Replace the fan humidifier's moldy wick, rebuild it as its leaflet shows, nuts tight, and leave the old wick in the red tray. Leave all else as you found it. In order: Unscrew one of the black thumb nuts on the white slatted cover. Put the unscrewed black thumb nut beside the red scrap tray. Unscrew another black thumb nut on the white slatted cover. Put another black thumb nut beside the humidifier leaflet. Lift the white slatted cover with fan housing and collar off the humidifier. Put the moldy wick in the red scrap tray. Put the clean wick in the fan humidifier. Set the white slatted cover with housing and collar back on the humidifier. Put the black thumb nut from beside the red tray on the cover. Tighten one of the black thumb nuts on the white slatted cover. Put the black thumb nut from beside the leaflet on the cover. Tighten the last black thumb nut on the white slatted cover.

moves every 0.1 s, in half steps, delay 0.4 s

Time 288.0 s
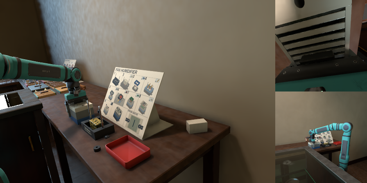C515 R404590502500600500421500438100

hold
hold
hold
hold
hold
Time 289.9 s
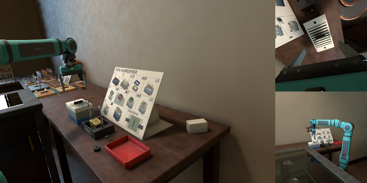C515 R408549497500600500411500454110

R596458377498584500500
R594474377498590500500
R584504387498594500500
R567534403498592498500
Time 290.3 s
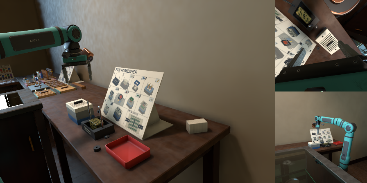C515 R422536479500600501400500495110

R545578430498586498500
R525612455498574498500
R510640477498552498500
R501650492498530498500
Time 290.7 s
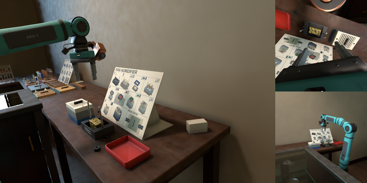C515 R437533460499600501411499545088

R496642497
R496628499
R496614497
R498604498500500500500
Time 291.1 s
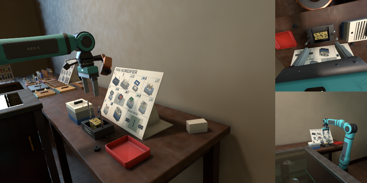C515 R442552453500600501436499577088

R498588498
R498568500
R498540500
R498516500500500500460
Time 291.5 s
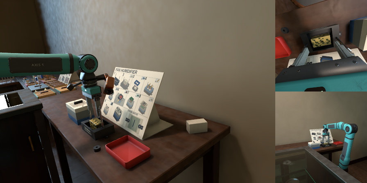C515 R442574453500600500438500579088

R498502498500500500460
R498498498500500500460
R498498498500500498490
R498498500500500498490
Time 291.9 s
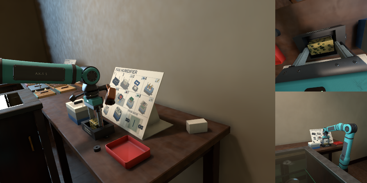C515 R442585453500600500438500579086

R498498500500500500490
hold
hold
hold
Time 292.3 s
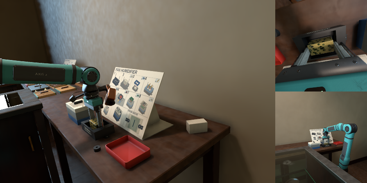C515 R442585453500600500438500579079

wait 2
R498476498
R498450500
R500410500
R498378500
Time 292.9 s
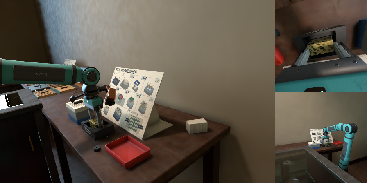C515 R442585453500600500438500579079

R498352498
R497340495
R496338489
R495338481
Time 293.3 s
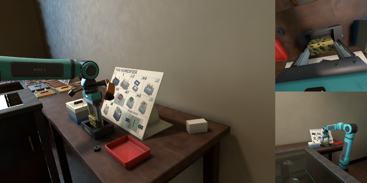C515 R442579453500600500438500579079

R500342464
R508350445
R529368419
R548392400
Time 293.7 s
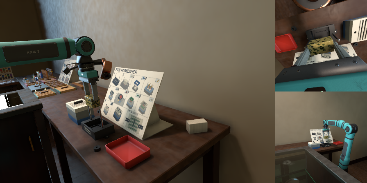C515 R442550452500600500438500579079

R571428383
R586464376498498500500
R598504375
R601536380
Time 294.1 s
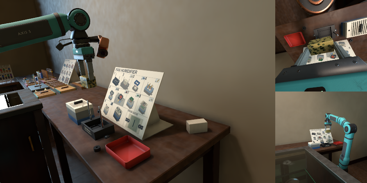C515 R444526443500600501438499579079

R600566392
R594590403
R584610416
R574626428
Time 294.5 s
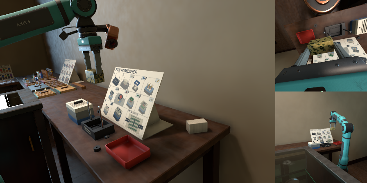C515 R456519425500600501438499578079

R561640443
R549648457
R533650471
R519644483
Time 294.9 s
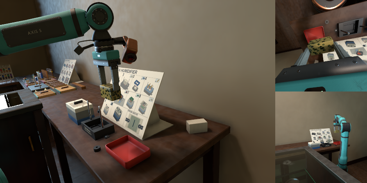C515 R473532409499600501438499578079

R507616491
R501584496
R498546498
R498520500
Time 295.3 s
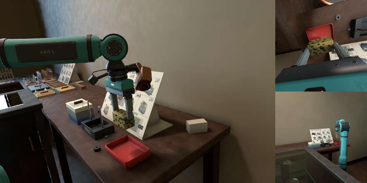C515 R482559401499600500438499578079

hold
hold
hold
R495512503
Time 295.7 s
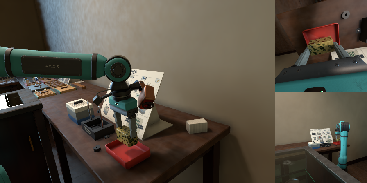C515 R483573400500600500438500578079

R495528505
R493548507
R493556505
R495552503
R498538502
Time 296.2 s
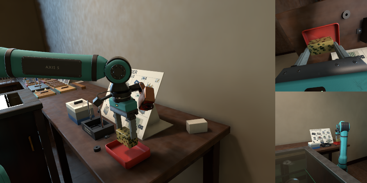C515 R483575400500600500438500578079

R498520500
hold
hold
hold
